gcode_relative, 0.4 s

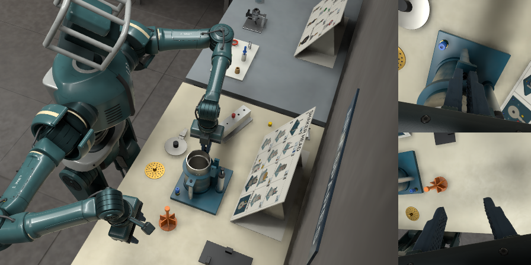R 360 -357 1169, 15 22 -96, 13 -97 -20, 53. L 394 88 1007, 0 0 -100, 99 12 0, 8. Base. Camera 680 -784 2294, -21 57 -79, 92 38 3

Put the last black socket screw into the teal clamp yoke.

T2 G91 G1 X0.3 Y0.3 Z0.7 A-0.4 B0.2 C-45.3 S0.4
